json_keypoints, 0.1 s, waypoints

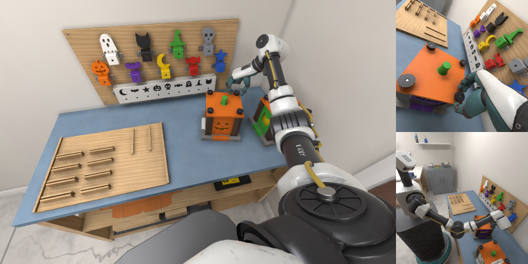R 531 -503 181, 0 0 -100, 72 70 0, 34, tips 15 23 124, 24 72 126, 7 72 125, -10 40 66, -21 38 55. Base. Head -29 49. Camera 78 -43 641, 55 -31 -78, -48 -88 1
{"arm": {"points": [531.0, -502.6, 300.7, 511.6, -521.8, 180.7, 550.1, -484.2, 180.6], "thumb": [15.1, 22.9, 124.2], "index": [23.7, 71.6, 125.7], "middle": [6.6, 71.7, 124.9], "ring": [-9.9, 40.4, 65.5], "little": [-20.8, 37.8, 54.8]}, "base": [0.0, 0.0, 0.000], "head": [-0.499, 0.851]}

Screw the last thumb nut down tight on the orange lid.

{"arm": {"points": [531.4, -502.2, 300.8, 511.9, -521.5, 180.9, 550.5, -483.8, 180.7], "thumb": [14.3, 22.0, 124.3], "index": [23.7, 71.9, 125.6], "middle": [6.0, 72.2, 124.8], "ring": [-9.9, 41.2, 64.6], "little": [-20.7, 38.1, 55.5]}, "base": [-0.1, 0.3, 0.000], "head": [-0.500, 0.848]}
